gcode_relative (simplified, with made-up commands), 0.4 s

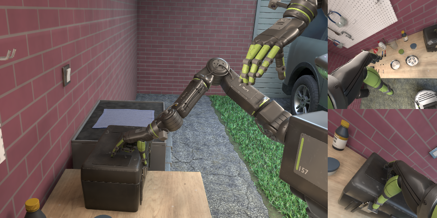R 557 -427 178, 28 -13 -95, 84 -45 31, 74, tips 11 -22 118, 21 99 125, 6 36 72, -10 34 63, -21 38 54. L 357 -12 560, 0 0 -100, -100 0 0, 96, tips 15 12 123, 21 -106 124, 4 -106 125, -13 -107 122, -28 -104 102. Camera 868 496 701, -42 -85 -32, -90 43 3

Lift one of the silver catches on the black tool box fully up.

T1 G91 G1 X-7.6 Y3.9 Z-3.7 A-0.1 B-0.1 C0.0 S73.1
T1 M100 (index) -0.4 -1.1 0.9
T2 G91 G1 X-1.5 Y1.0 Z0.3
